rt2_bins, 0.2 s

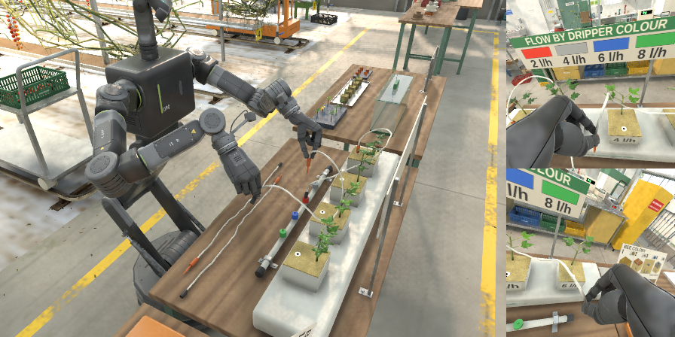R 561 -280 280, 16 15 -97, 85 -52 6, 0, tips 15 39 125, 16 57 127, 6 44 68, -10 41 60, -22 40 55. L 622 -26 281, 20 -43 -88, -93 -38 -3, 0, tips 15 -39 125, 16 -56 126, 7 -44 68, -10 -41 60, -22 -40 55. Base. Camera 953 -1012 917, -40 73 -56, 88 47 -1

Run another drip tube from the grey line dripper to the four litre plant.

0 147 132 128 154 115 122 254 128 128 128 128 128 128 128 128 128 128 128 128 128 128 128 146 110 128 116 125 131 255 128 128 128 128 128 128 128 128 128 128 128 128 128 128 128 128 128 128
